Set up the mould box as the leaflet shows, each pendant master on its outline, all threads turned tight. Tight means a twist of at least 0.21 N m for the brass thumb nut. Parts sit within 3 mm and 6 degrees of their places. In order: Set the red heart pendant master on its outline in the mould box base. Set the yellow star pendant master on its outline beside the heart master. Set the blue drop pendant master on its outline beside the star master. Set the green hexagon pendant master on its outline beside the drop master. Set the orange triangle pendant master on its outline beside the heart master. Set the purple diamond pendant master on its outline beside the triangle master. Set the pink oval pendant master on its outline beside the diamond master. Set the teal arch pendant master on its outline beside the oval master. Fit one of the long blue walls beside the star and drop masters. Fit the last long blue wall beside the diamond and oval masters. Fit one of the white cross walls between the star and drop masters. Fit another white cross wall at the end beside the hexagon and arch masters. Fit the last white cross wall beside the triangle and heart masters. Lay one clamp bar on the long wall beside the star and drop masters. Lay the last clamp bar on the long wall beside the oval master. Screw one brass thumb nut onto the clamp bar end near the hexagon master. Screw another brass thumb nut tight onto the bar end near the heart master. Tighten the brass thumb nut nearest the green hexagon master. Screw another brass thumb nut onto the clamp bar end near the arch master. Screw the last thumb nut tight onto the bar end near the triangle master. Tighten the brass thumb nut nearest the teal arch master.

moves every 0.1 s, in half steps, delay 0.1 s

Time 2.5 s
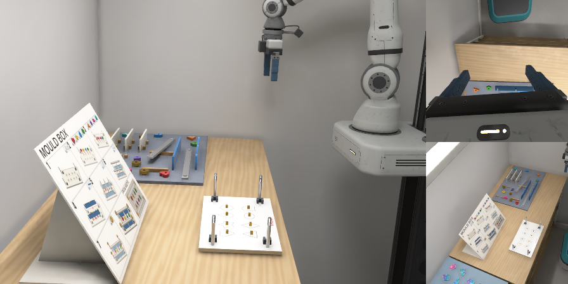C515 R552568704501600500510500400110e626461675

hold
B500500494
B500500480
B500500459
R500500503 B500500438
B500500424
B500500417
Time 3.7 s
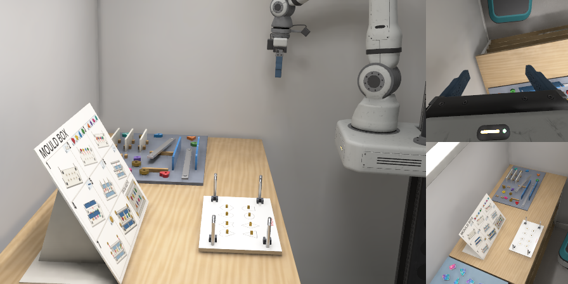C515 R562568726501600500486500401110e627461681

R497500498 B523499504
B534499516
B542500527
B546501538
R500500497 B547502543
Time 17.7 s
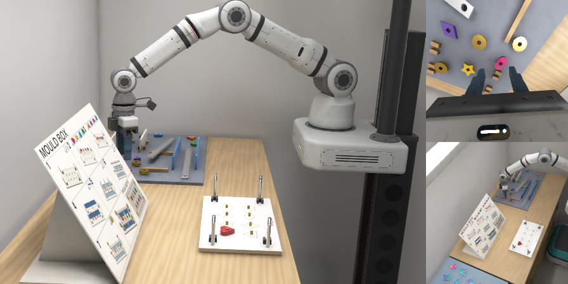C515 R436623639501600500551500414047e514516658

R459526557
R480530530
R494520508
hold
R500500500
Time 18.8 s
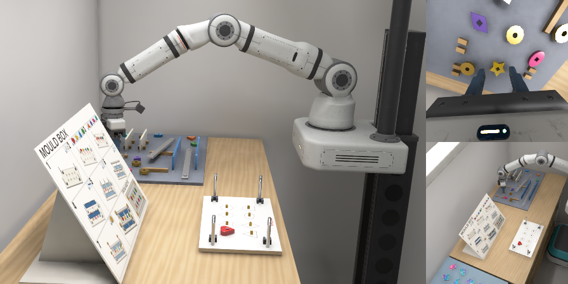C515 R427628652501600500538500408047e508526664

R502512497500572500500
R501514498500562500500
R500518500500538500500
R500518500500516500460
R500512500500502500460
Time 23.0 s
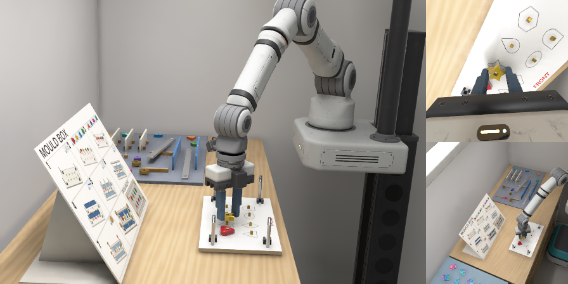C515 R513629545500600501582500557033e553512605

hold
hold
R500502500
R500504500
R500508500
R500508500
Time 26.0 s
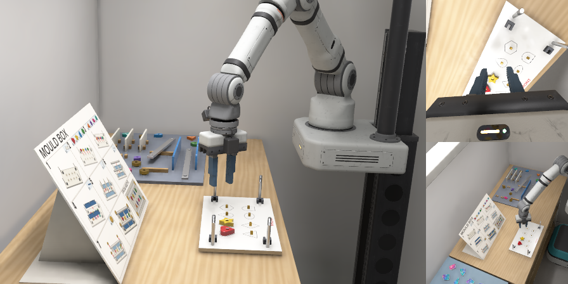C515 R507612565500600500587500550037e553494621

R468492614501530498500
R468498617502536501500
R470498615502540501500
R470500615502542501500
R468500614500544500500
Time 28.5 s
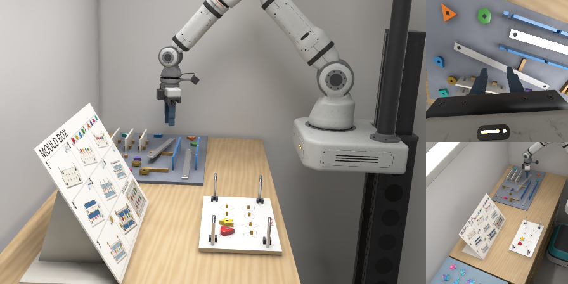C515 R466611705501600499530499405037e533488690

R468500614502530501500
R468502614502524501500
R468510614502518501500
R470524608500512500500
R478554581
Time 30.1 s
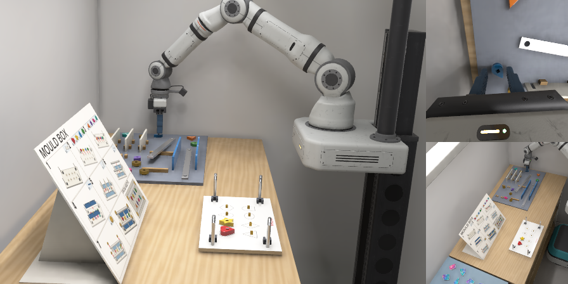C515 R455630742501600500508500400037e521512713

R500520500
R503510500
hold
hold
R500498500500500500463
R500498500
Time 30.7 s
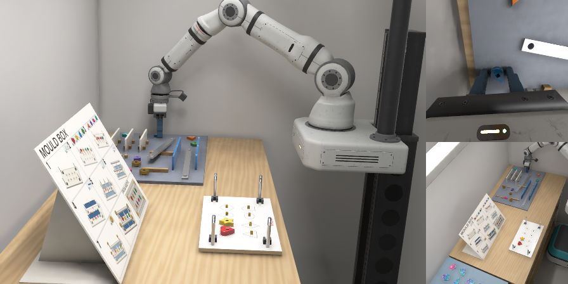C515 R455633742501600500508500400037e520513714

hold
hold
hold
hold
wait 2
R500486500
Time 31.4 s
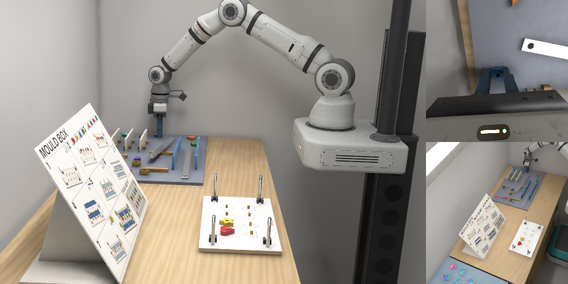C515 R455633742501600500508500400024e520513714

R501466498
R503438492
R506422479
R514420453
R524434423500502500500
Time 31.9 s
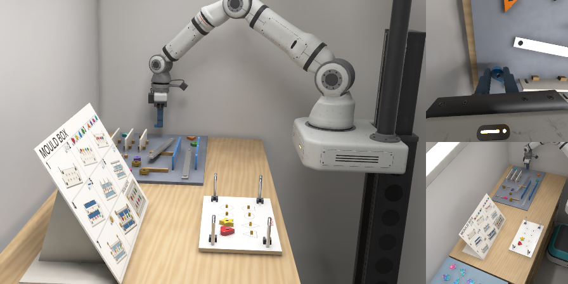C515 R456619738501600500508500400024e525503709

R530454402500504500500
R533470392500504500500
R535484388498506499500
R535492388498508499500
R534496387498510499500
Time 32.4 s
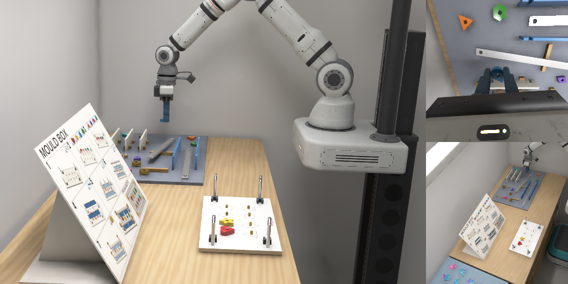C515 R464612715500600500505500400024e531492698

R534498387500512500500
R534500387500512500500
R535500388500512500500
R535500388498512499500
R535500388498512499500
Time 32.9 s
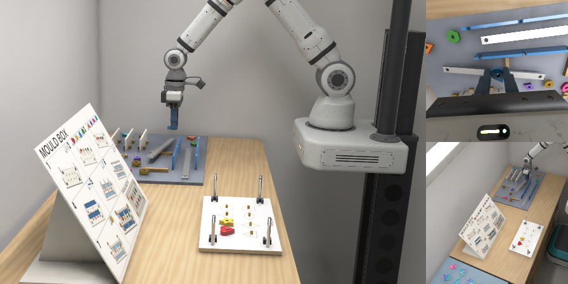C515 R473611687500600501495501400024e536485684

R535500388498512499500
R534498387500512500500
R534498387500512500500
R534500387497510500500
R534500387497510500500
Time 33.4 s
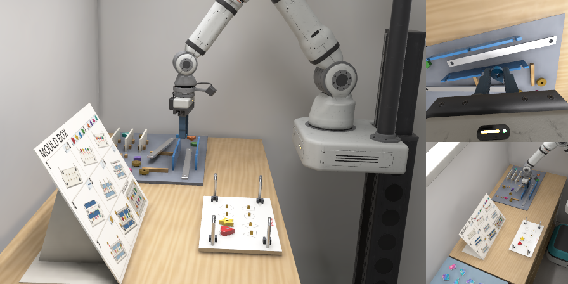C515 R482611659501600502484502401024e541481669

R535500388498512499500
R536500387500512500500
R535500388500512500500
R534500387498512499500
R534498387498512499500
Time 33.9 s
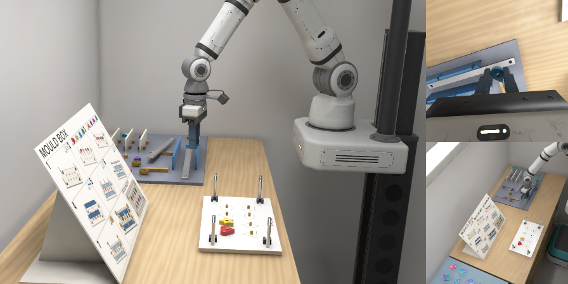C515 R492611628500600501473501404024e546481653

R534500387497512500500
R535498388499512502500
R535500388500512500500
R534500387500510500500
R534502387498510499500
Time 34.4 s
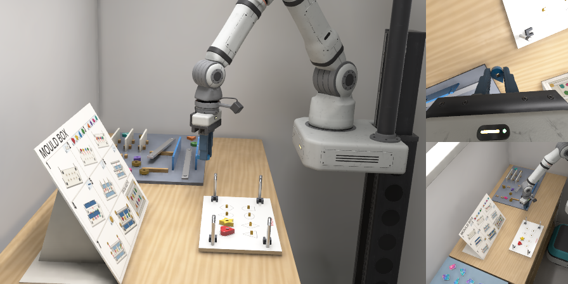C515 R500611603500600501464501407024e550483642

R532500389498510499500
R534504390498510499500
R534510387500508500500
R534522390499506502500
R532534396
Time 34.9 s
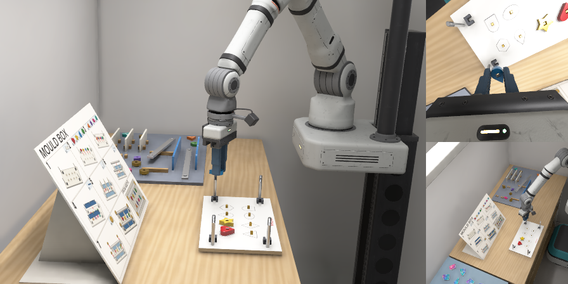C515 R508613575500600502457502410024e553489627

R527554412497502500500
R520568432
R512566461
R504550485
R501524498
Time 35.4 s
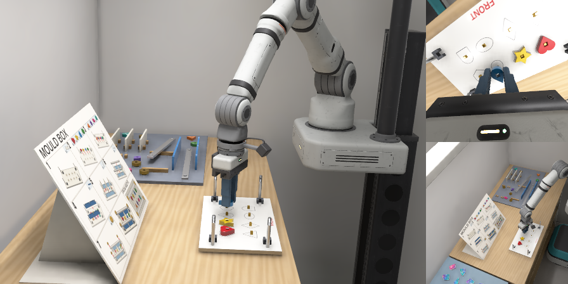C515 R514628558500600501456501410024e553503612

hold
R500500500
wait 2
R500502503500502500500
R500504503500504500500
R500506500
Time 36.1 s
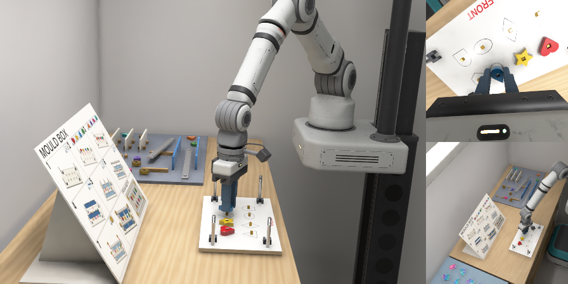C515 R514629558500600500455500410024e553504611

R500508500
R500508500
R500508500
R500510500
R500512500
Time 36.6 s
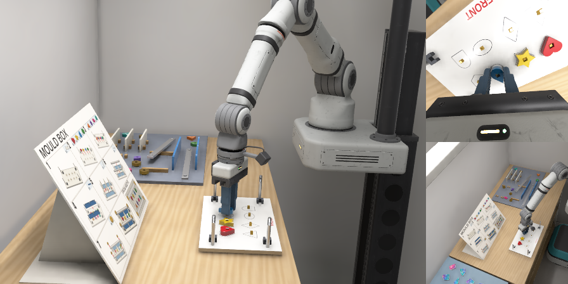C515 R514631558500600500454500411024e552505611

hold
hold
hold
R500502500500500500510
hold
hold
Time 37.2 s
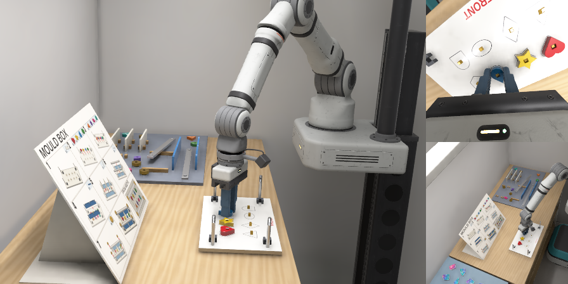C515 R514632558500600500454500411025e552506610

hold
hold
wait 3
R500482500
R500464503
R499436512
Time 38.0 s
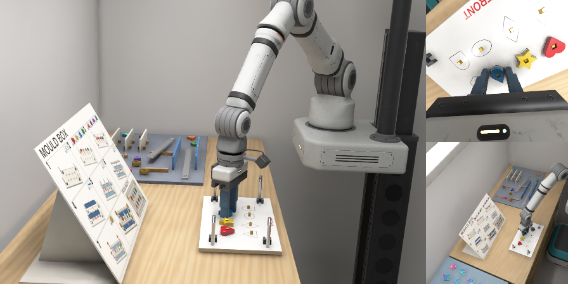C515 R514632558500600501454500411034e552506611

R497422528500502500508
R492420557500504500500
R489436587501506498500
R484456606501508498500
R484474613501510498500
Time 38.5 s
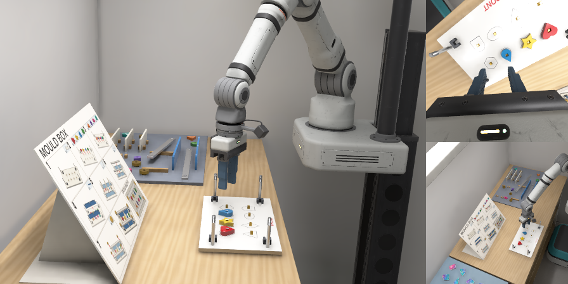C515 R512615569500600500452500412042e555492621

R484486616502514501500
R484492619502514501500
R484496619500514500500
R483500618501516498500
R483500618501516498500
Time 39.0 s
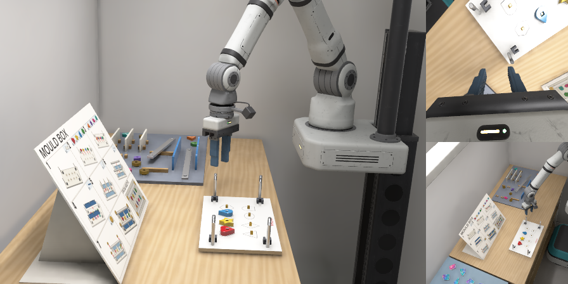C515 R507611600500600500442500418042e554481641

R483500618502516501500
R484500619502514501500
R486500617502514501500
R484500616500516500500
R483498618500516500500
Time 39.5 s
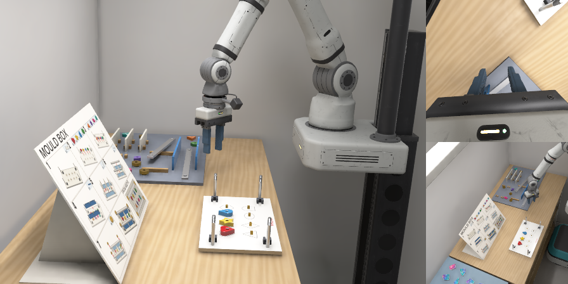C515 R503611629500600500432500427042e552476655

R483498618501514498500
R483500618503514500500
R483500618502516501500
R483500618502516501500
R483500618502514501500
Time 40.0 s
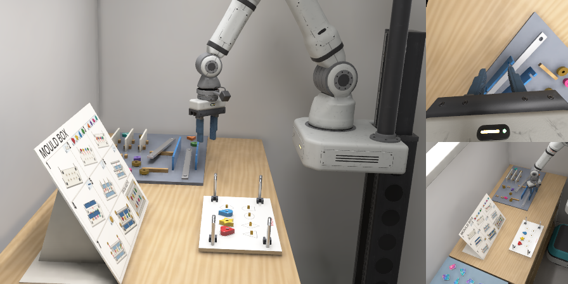C515 R498611659501600500423500437042e550475670

R483500618503514500500
R483500618501514498500
R483500618500516500500
R483500618502514501500
R483502618502512501500
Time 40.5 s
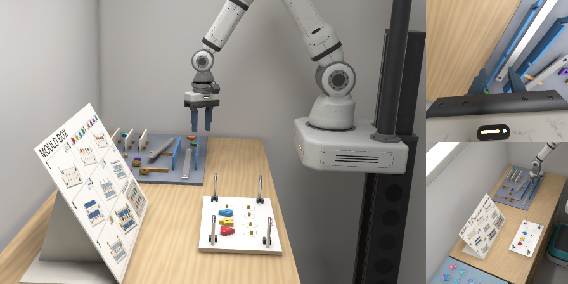C515 R494611688501600499415500447042e547476685

R484510616503508500500
R483524611501506498500
R487552583
R492576550500502500500
R497574520
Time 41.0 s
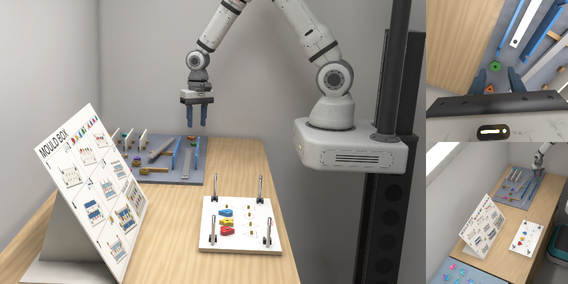C515 R490618713501600499412501452042e539484698

R498554506
R500526500
R501510498502500501500
hold
hold
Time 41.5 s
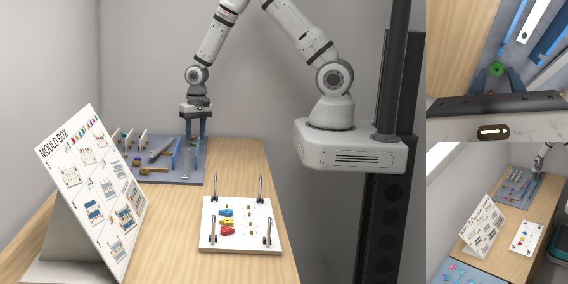C515 R490628715501600500412501452042e535489700

hold
R500508500500496500500
R502518501500492500500
R500526503
R500522503
